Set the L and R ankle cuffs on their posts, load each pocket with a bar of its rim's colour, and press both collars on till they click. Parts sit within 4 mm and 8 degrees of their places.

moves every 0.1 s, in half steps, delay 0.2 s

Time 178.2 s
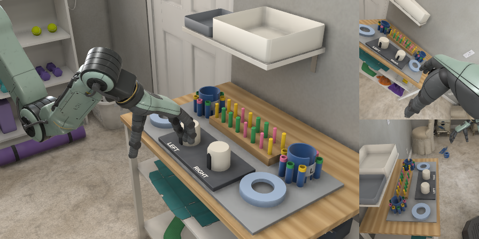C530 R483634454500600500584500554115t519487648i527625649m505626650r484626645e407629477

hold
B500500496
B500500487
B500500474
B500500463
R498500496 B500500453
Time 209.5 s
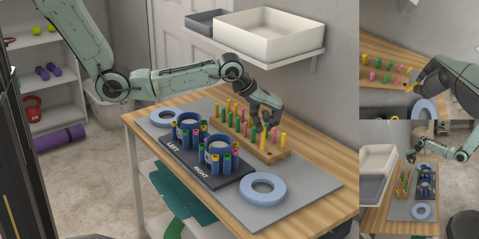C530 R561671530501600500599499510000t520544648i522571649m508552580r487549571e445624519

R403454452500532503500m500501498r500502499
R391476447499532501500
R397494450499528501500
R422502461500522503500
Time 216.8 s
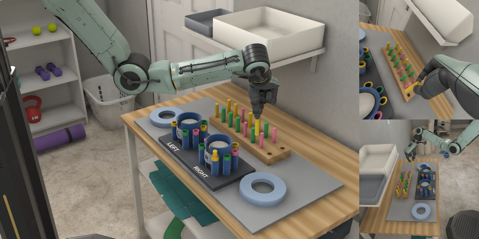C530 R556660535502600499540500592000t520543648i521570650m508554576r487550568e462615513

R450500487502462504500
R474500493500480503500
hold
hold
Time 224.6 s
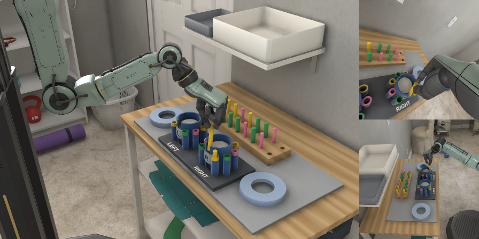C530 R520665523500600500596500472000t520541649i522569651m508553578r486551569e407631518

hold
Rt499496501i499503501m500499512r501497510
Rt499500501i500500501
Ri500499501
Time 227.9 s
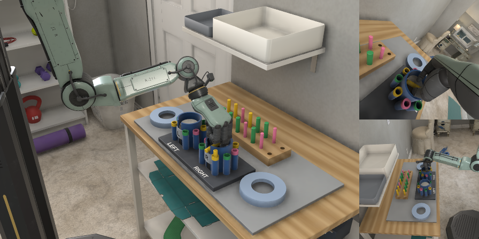C530 R525683526500600500566500425009t519536649i521575650m508552590r487548580e419630521

Rt499500501
Rt499503500i500498500
Rt499505500i500497501
hold
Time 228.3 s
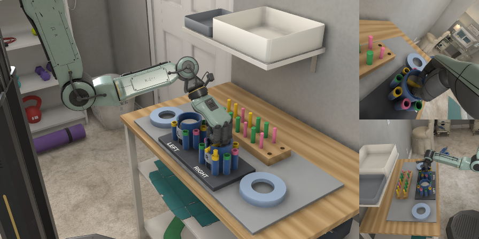C530 R525683526500600500566500425008t520537649i521575650m508552590r487548580e419630521

Rt500505500i500496500
Rt500505500i501494500
Ri501493500
Rt500501499i500497499
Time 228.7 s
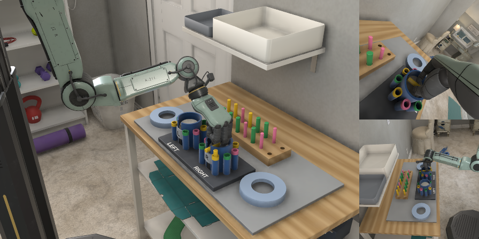C530 R525683526500600500566500425002t519541649i521573651m508552590r487548580e419630521

Rt500506498i501493497m500500498r500500499
Rt501508497i501493497m500499496r500500496
hold
Rt501508498i501493498m500500496r500500496
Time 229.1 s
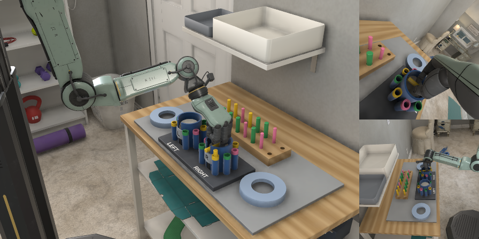C530 R525683526500600500566500425000t519542649i521571650m508552590r487548580e419630521

Rt501506498i501494498m500500496r500500497
Rr500501497
hold
hold
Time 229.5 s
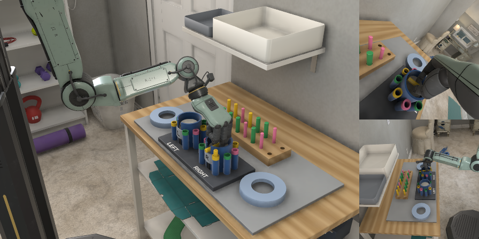C530 R525683526500600500566500425000t519543648i521570650m508552584r487548575e419630521

R500500500500500500500
hold
hold
hold
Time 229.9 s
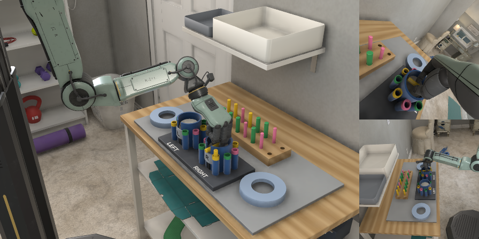C530 R525683526500600500566500425000t520543648i521570650m508552583r487549573e419630521

Rm500501499
Rt500503499i500497499
Rt500499500i500501500m500499500
Rm500499501
Ri500501500
Rt500499500i500501500
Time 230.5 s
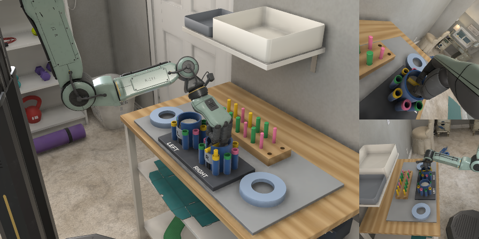C530 R525683526500600500566500425000t519542648i521570650m508552582r487549573e419630521

Rt500498500i499502500
hold
Ri500502500
R500502500497500497500
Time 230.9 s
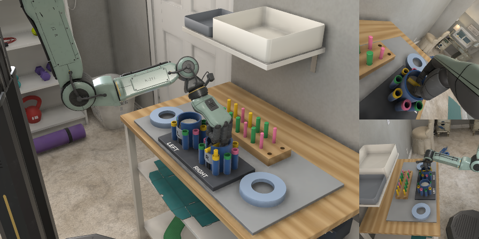C530 R525683526500600500566500425002t519540648i521572650m508552583r487549573e419630521

R499504501493500493500
R494506503490498491500m500500501r500500501
R494506503488500489500
R497506500490500493500t501501500i500499500m499501506r500499507
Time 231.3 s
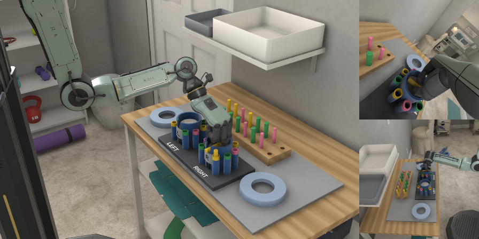C530 R525683526504600497566495425004t519539648i521573650m508552583r487549573e418630521

R500508500494500497500t500503500i500496500
hold
Ri500496500
Rt500503500i500496500
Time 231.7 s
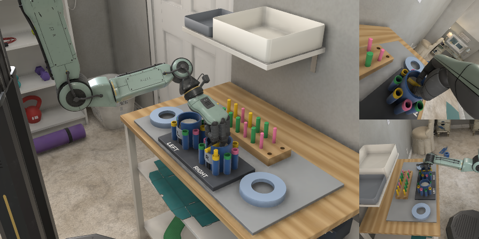C530 R525683526508599491566488426002t519541648i521571650m508552589r487548579e416631521

Rt500501500i500497499
Rt501504499i501494498m500500498r500500497
Ri501495498m500500496r500500496
Rt501506499i501494499
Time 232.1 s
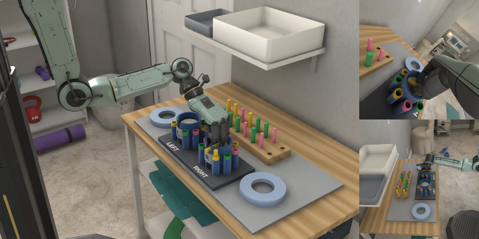C530 R525683526508599491566488426000t519542648i521569650m508553589r487548580e416631521

Rm500500496r500500497
Rr500501497
Rm500500498
hold
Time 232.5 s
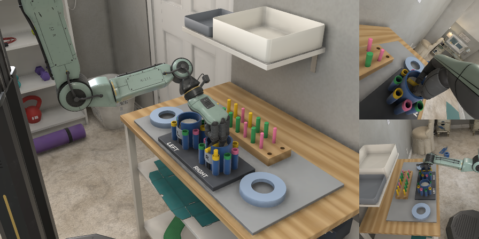C530 R525683526508599491566488426000t519542648i522568650m508553584r487548575e416631521

hold
R499502499
R499496499
R499492499
R500488500t501507498i501493498m500500499
R500492500
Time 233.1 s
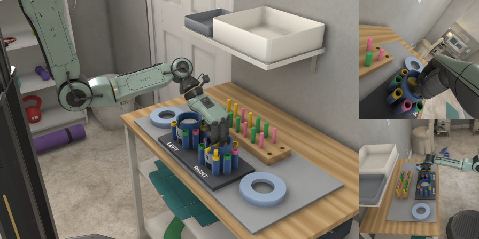C530 R524683526508599491566488426000t519542649i522568650m508553583r487549573e416631521

hold
Rt500504499i501497499m500500499r500500499
Rt499497501i499502501m500500507r500499506
Rt499500501i500499501
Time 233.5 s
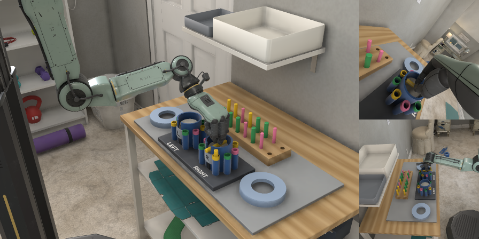C530 R524681526508599491566488426000t520547647i522563649m508553582r487549573e416631521

Rt500501501m500500506
Rt500499501i500500501
R503500500503502503500t500495500i499507500
R506500503506504505500t500493500i499509499
